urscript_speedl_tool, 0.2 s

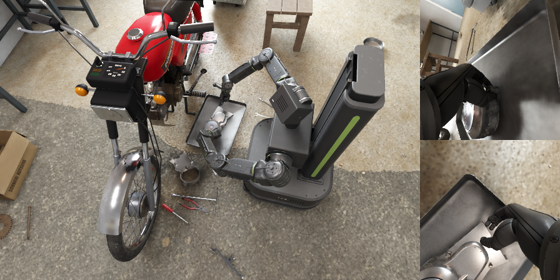R -39 1488 1078, -33 73 -60, 17 67 73, 24, tips 13 21 104, 20 58 105, 5 57 105, -9 33 55, -18 33 50. L -79 1530 846, -15 92 37, -92 0 -38, 2, tips 12 -31 103, 13 -55 104, 5 -38 53, -8 -36 47, -18 -35 43. Base. Camera 1551, -7 88 47, 100 7 0

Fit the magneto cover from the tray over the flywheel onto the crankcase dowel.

speedl(in_tool([-0.003, 0.022, 0.020, 0.07, 0.22, 0.63]), a=5) # right
rq_move(180) # right
set_thumb([0.000, 0.000, 0.000]) # right
set_index([0.000, 0.000, 0.000]) # right
set_middle([0.000, 0.000, 0.000]) # right
set_ring([0.000, 0.000, 0.000]) # right
set_little([0.000, 0.000, 0.000]) # right
speedl(in_tool([0.000, 0.000, 0.000, 0.00, 0.00, 0.00]), a=5) # left
rq_move(255) # left
set_thumb([0.000, 0.000, 0.000]) # left
set_index([0.000, 0.000, 0.000]) # left
set_middle([0.000, 0.000, 0.000]) # left
set_ring([0.000, 0.000, 0.000]) # left
set_little([0.000, 0.000, 0.000]) # left
set_base([0.000, 0.000, 0.00])
